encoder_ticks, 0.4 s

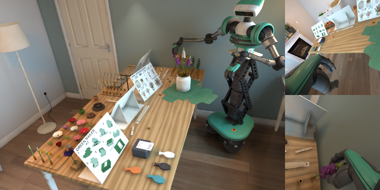R joints 13 49 18 56 12 -64 50, 367 -755 214, 0 0 -100, 19 -98 0, 27, tips 15 26 124, 24 68 125, 6 66 125, -10 40 66, -21 39 59. L joints -5 48 6 126 39 -79 23, 419 319 325, 0 0 -100, -100 0 0, 28, tips 15 -25 124, 24 -68 126, 6 -69 125, -10 -40 66, -21 -39 60. Torso joints 447. Base. Camera 1609 1595 1152, -26 -83 -50, -93 35 -9
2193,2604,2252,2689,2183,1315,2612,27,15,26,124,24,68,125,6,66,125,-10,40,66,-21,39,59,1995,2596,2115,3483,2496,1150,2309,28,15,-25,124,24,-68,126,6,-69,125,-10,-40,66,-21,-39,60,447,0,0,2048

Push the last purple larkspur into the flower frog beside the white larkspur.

2192,2605,2254,2692,2184,1312,2611,9,16,43,120,23,61,123,6,60,123,-10,40,61,-21,39,56,1995,2596,2115,3483,2496,1150,2309,28,15,-25,124,24,-68,126,6,-69,125,-10,-41,66,-21,-39,60,447,0,0,2048
